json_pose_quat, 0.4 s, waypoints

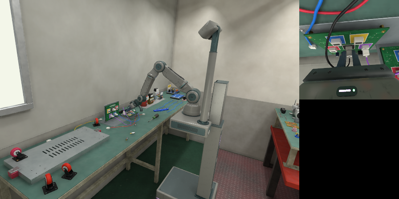R 694 62 46, 71 -1 -70, 0 100 -2, 18. Base. Camera -297 1441 658, 46 -84 -28, -87 -49 6
{"arm": {"position": [0.694, 0.062, 0.046], "rotation": [0.385, -0.002, 0.923, -0.008], "gripper": 0.018}, "base": [0.000, 0.000, 0.000]}

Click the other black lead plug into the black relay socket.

{"arm": {"position": [0.693, 0.066, 0.030], "rotation": [0.384, -0.001, 0.923, -0.004], "gripper": 0.000}, "base": [0.001, 0.000, -0.001]}
